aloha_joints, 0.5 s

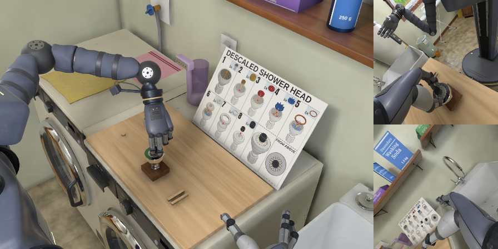R joints 16 23 34 140 63 -82 82, 458 -273 315, 50 86 -10, 86 -51 -7, 96, tips 15 -12 123, 21 106 124, 4 106 125, -13 107 122, -28 104 102. L joints 103 48 -109 91 135 -70 -79, 497 185 121, 0 1 -100, 33 94 1, 26, tips 15 -26 125, 24 -68 125, 6 -68 125, -10 -41 62, -22 -40 56. Torso joints 667. Camera 88 -569 930, 44 63 -64, 82 -57 0
[1.804, 0.845, -1.911, 1.584, 2.360, -1.224, -1.375, 0.27, 0.015, -0.026, 0.125, 0.024, -0.068, 0.125, 0.006, -0.068, 0.125, -0.010, -0.041, 0.062, -0.022, -0.040, 0.056, 0.273, 0.404, 0.599, 2.445, 1.107, -1.436, 1.427, 1.00, 0.015, -0.012, 0.123, 0.021, 0.106, 0.124, 0.004, 0.106, 0.125, -0.013, 0.107, 0.122, -0.028, 0.104, 0.102, 0.667]

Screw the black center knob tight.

[2.060, 1.011, -2.182, 1.977, 1.870, -0.667, -0.224, 0.28, 0.014, -0.026, 0.125, 0.024, -0.067, 0.125, 0.006, -0.068, 0.126, -0.010, -0.041, 0.065, -0.021, -0.040, 0.060, 0.276, 0.406, 0.598, 2.445, 1.106, -1.438, 1.430, 1.00, 0.015, -0.012, 0.123, 0.021, 0.106, 0.124, 0.004, 0.106, 0.125, -0.013, 0.107, 0.122, -0.028, 0.104, 0.102, 0.666]
